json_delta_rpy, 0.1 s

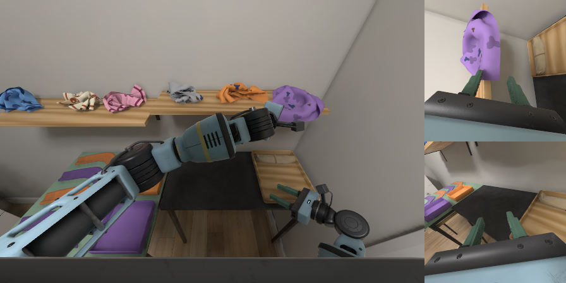R 389 -252 164, 67 65 -34, 69 -72 -1, 50. L 554 -229 394, 74 -56 -38, -30 23 -93, 55. Base. Head 0 42. Camera 111 0 679, 74 0 -67, 0 -100 0

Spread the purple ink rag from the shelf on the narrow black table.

{"left": {"position": {"x": 0.7, "y": -1.0, "z": 4.4}}}
